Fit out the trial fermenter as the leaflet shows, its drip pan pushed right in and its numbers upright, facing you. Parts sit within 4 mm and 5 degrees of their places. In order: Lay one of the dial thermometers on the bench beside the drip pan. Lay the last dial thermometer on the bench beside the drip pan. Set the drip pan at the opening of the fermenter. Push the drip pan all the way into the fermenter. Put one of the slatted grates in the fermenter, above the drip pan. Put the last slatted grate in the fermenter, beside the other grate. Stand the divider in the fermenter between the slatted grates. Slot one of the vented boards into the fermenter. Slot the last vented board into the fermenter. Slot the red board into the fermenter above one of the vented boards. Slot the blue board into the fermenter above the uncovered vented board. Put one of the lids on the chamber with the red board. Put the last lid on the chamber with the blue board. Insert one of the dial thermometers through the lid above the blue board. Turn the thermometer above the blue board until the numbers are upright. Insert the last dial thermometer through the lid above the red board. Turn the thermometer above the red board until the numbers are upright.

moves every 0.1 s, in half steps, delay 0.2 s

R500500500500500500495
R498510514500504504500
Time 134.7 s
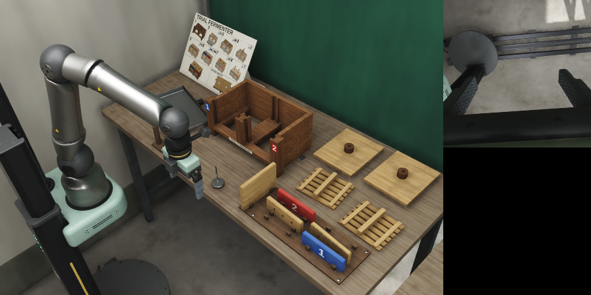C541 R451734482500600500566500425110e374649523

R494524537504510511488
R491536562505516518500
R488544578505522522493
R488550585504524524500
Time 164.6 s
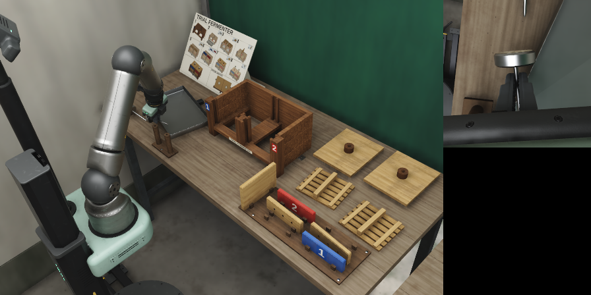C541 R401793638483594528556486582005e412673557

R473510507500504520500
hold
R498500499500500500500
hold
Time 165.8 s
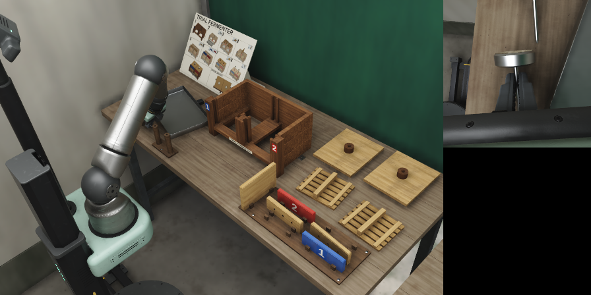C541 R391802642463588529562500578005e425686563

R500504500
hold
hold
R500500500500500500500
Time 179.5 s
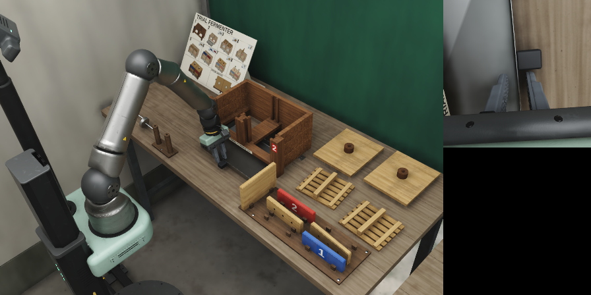C541 R470803582514598485424501435025e421674553

hold
R498476499
R497454497503500499494
R494456484513498495500
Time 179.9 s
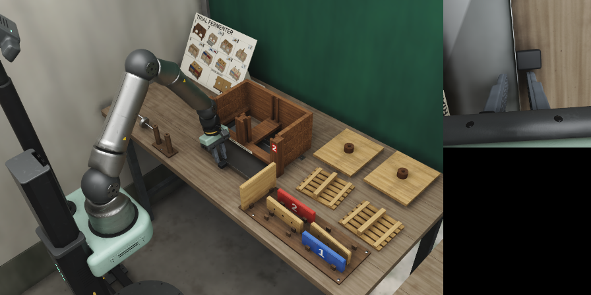C541 R470803582514598485424501435025e421674553

R490472473525498489495
R486484467530498487500
R485492467530496487495
R485496465530496487500
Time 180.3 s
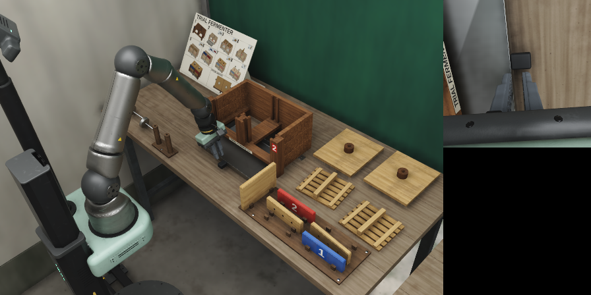C541 R468795578520598498426514435014e416666545

R486498467530496487500
R490514473527498490500
R496532480521498492500
R500542491
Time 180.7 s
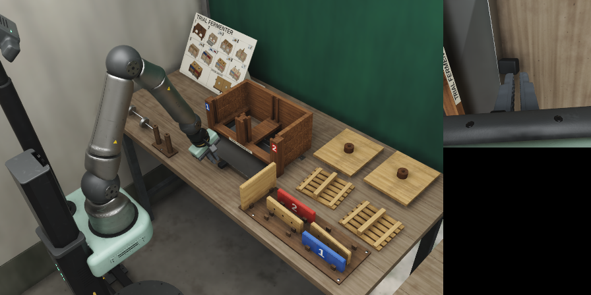C541 R465795570530593522430537439007e415660533

R502540501503500499503
R503526503501500498503
hold
R500500500500500500497
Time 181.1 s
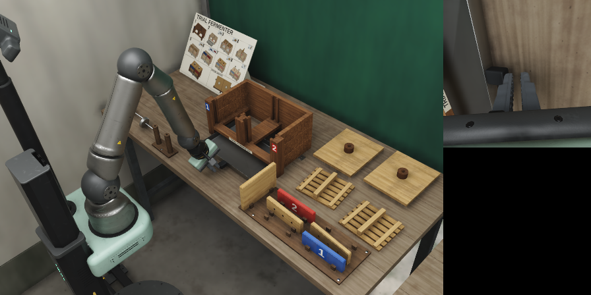C541 R465803569531591527431541440010e421663536

hold
hold
hold
R514500513
R530500527
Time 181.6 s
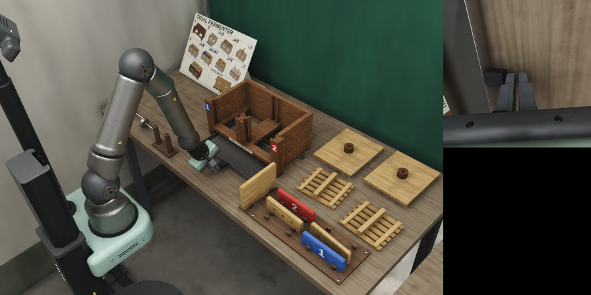C541 R465803569532591527431542440004e421664537

R541500536
R549500542
R551500543
R547500541
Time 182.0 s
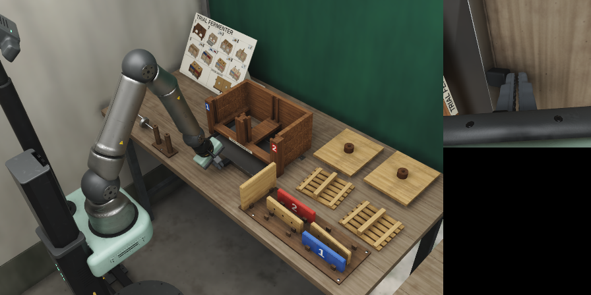C541 R470803574532591527431542440004e424666538

R537500530
R524500520
R516498514
R513500510500500500500
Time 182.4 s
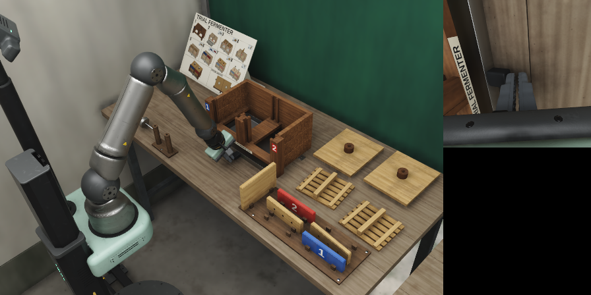C541 R481803583531591527431541440004e429670540

R510500507
hold
hold
R488480492
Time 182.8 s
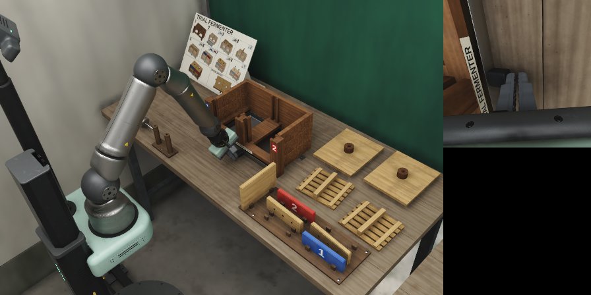C541 R483803585531591527431541440004e430671540

R481456485
R482428485
R497410492499500502504
R508402486501506503500
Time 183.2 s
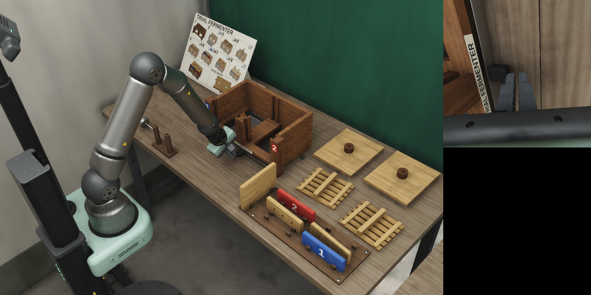C541 R480796583532591527431541440004e425665534

R520406472504514506505e473462424
R532420455505520509500
R543436440506526511504
R547450436507530514500
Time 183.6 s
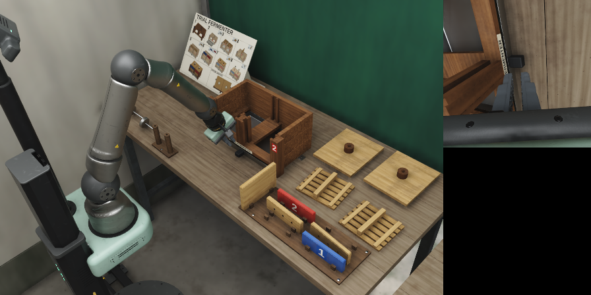C541 R483776578531591526426540446010e418656519

R549458432507532514504
R552464434507534514500
R553470436505534513504
R558478441505532513500
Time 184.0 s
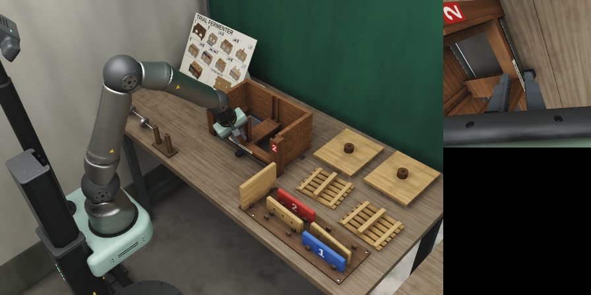C541 R494765563527593524412534467018e417654510

R560486446505532513504
R564494452504534511500
R567502460504534511504
R570512466504532511500e554530498
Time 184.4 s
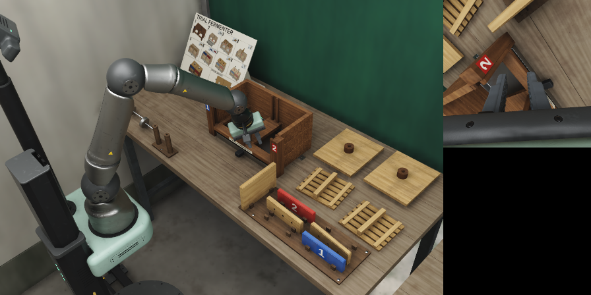C541 R506760551523595522404525492026e423657508

R573520470504532511503e562536500
R578528474504534511500
R579534481504534511503
R582540485502534510500
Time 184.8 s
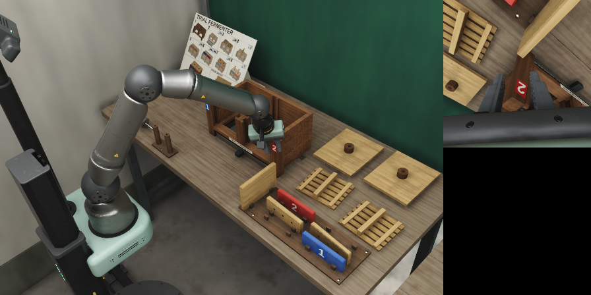C541 R522763543520596519403517517033e436665509

R582542485502534510504
R581542486502534510500
R583542487502534510503
R583542487503534508500
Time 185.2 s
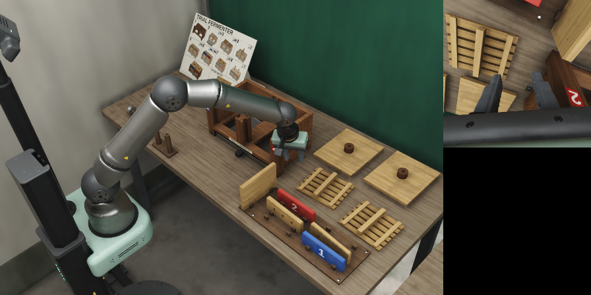C541 R540772540516597516410508542040e452679513

R579542486501532507500
R568534487499528506500
R550524492500520504500
R527512495502512501500
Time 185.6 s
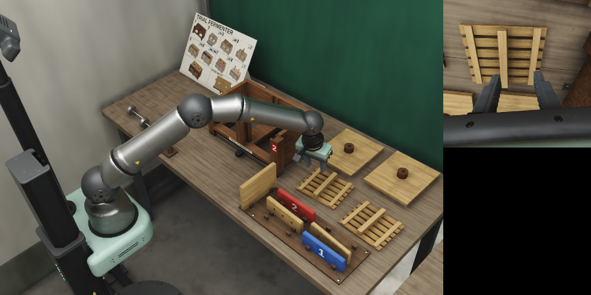C541 R556780537513598514421502561043e463694515

R510502498501504498503
R500498500
hold
hold
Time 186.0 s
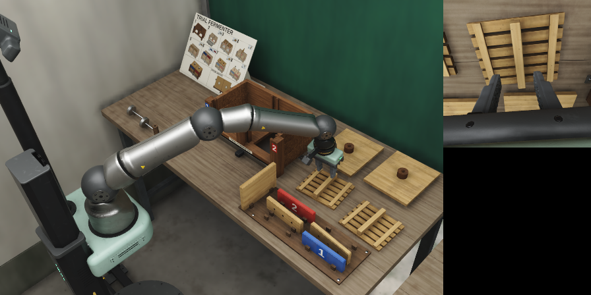C541 R562783536512598513428500569043e468704516

R500500500500500500503
R500500500500500500503
hold
hold
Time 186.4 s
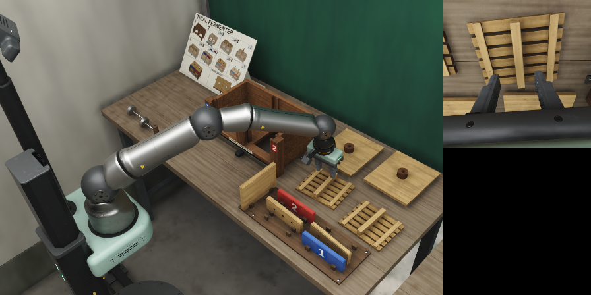C541 R562783536513598513428500569046e468704516

R505520509500498500500
R508542517
R507558514
R503558503
R500554500
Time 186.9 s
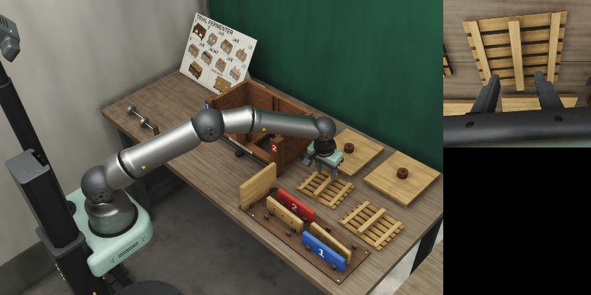C541 R563790538512598513427500568046e470709517

R500546500
R500534500
R500522500
R500510500
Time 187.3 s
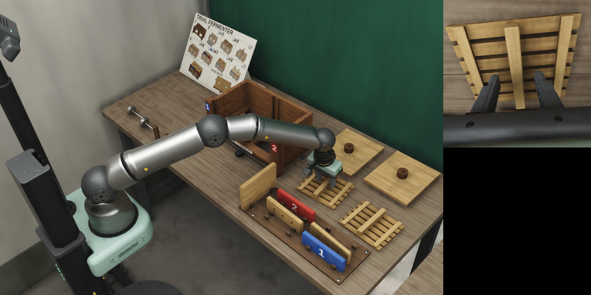C541 R563800538512598513427500568046e471713517

hold
hold
R500500500500500500460
R500500500500500500460
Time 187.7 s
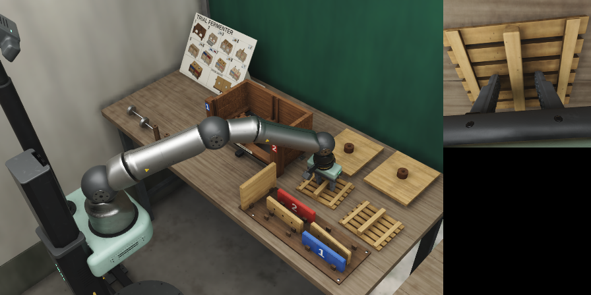C541 R564803538513598513427500568046e472715517

R500500500500500500474
hold
hold
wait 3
R500476500
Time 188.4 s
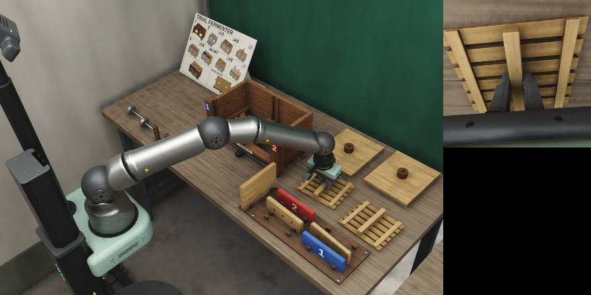C541 R564803538512598513427500568015e472715517

R500448500
R500416500
R500398500
R499390502e487460490
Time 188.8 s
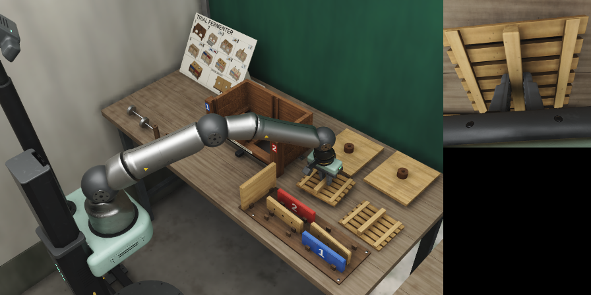C541 R564792538513598513427500568015e470710517

R497392501
R498392499499498502500
R496392505499496502500
R484400521500490500500
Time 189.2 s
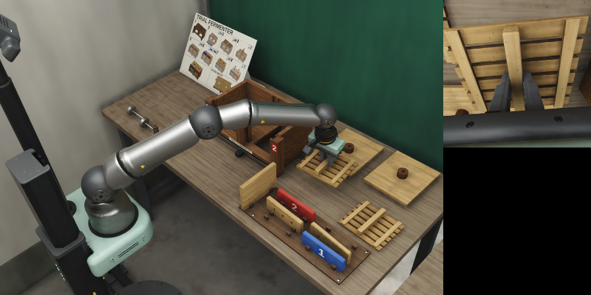C541 R563771538512598513427500568015e468703516

R468414540498482499500
R452440562497472501500
R444468575497464503500
R440482578497462503500
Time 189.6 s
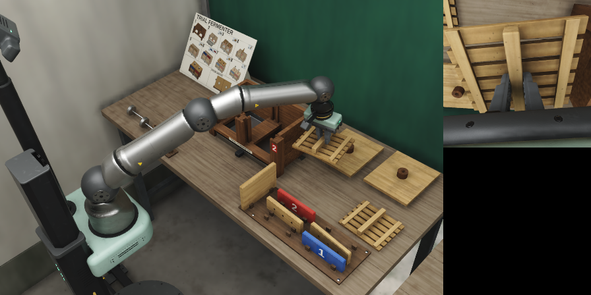C541 R557750547510599513418501557015e462695519

R440488578497464501500
R440492578497464501500
R439494580499462502500
R440496578499462502500
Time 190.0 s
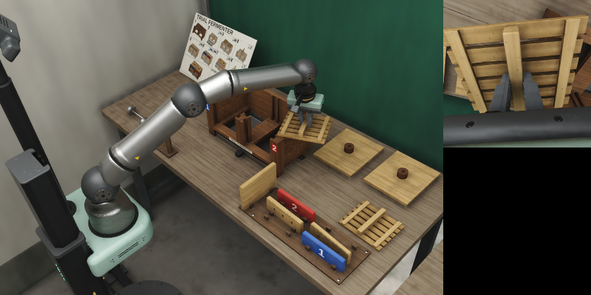C541 R545747562506599513406501535015e457689524

R440496578499464502500
R440500578499464502500
R440504578502462501500
R438506577502462501500
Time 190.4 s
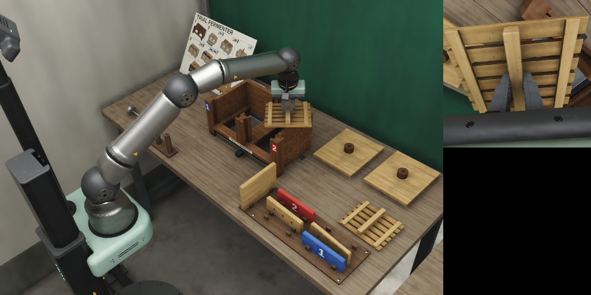C541 R530747581501599513400500504015e450684532

R441508576501464503500
R442510579501464503500e491508524
R440514578502462501500
R438516577502462501500
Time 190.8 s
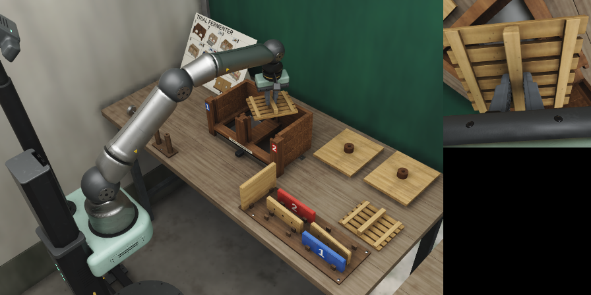C541 R519748596496599514402499479015e447683537

R440516578504464502500
R443516577504464502500
R444516574504464500500
R451512563504470500500
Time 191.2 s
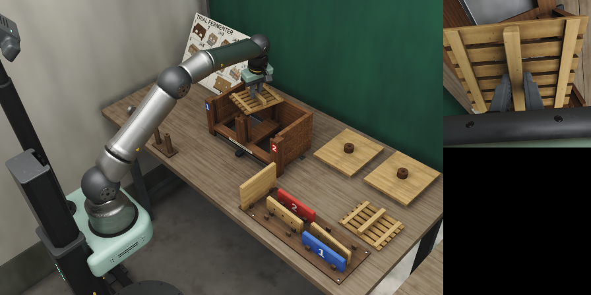C541 R504752616491599514414499449015e444687545

R462508549504478502500
R479506526502488501500
hold
hold
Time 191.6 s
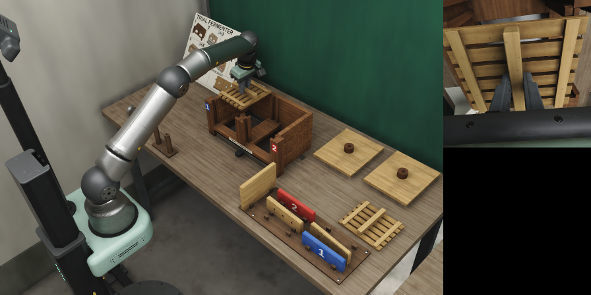C541 R496755627488598514424500435015e443690551

hold
R499510502
R498520504
R500526504
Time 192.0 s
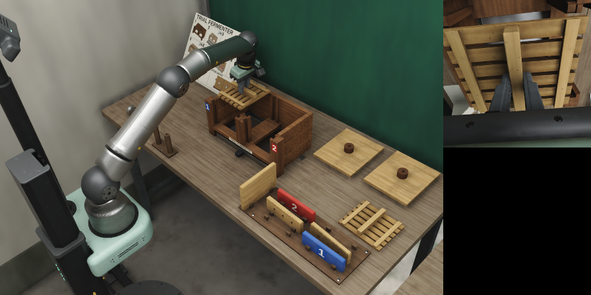C541 R496756626489598514424501435015e443690551

R501530503
R500544500
R501556498
R502562501
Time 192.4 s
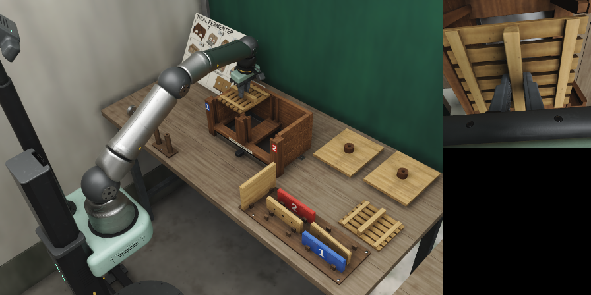C541 R495763627489598514424501435015e443691552

R502564501
R502564501
R502560501
R502554501e514524504
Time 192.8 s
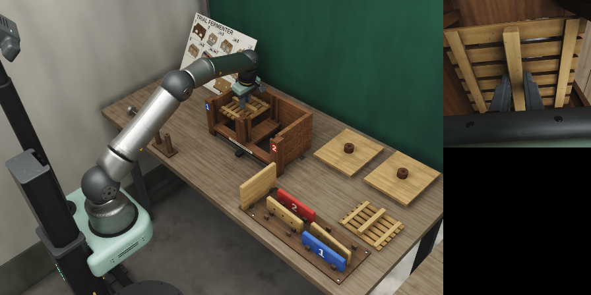C541 R496777627488598514424500435016e446696553

R502544501e513520501
R500530500
R500518500
R500508500
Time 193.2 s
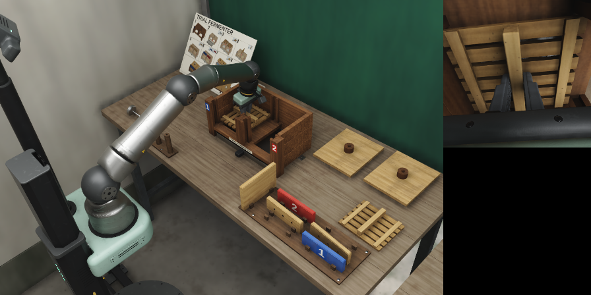C541 R496787628488598514424500435016e448700554

R500502500
hold
hold
R500500500500500500522
hold
